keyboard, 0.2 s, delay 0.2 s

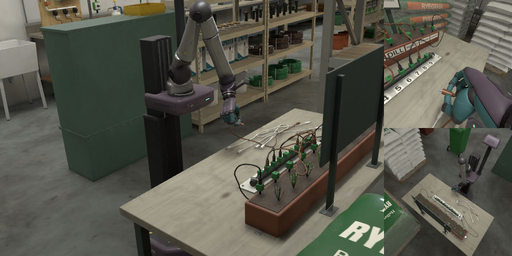R 177 699 1706, 38 90 -20, -47 0 -88, 0, tips 17 36 106, 19 57 108, 7 45 63, -10 43 56, -22 42 51. Base. Camera 845, -2 38 93, 100 6 0

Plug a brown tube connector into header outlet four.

> a25 f2 s36 e8 x1
